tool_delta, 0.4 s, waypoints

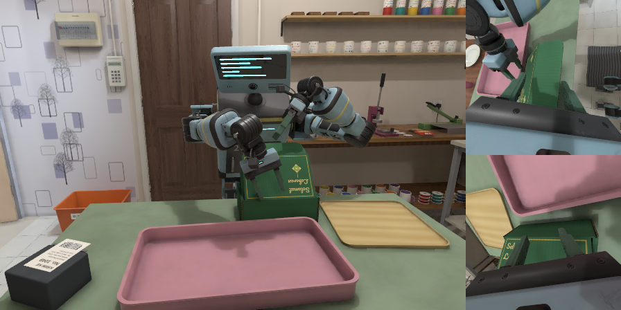R 113 346 836, 37 93 3, -93 37 -6, 60. L 154 203 1009, -58 74 -34, -2 40 91, 68. Base. Camera 472, 0 27 96, 100 1 0

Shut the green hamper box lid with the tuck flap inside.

R500500500 L501474533494484491500 B500500500
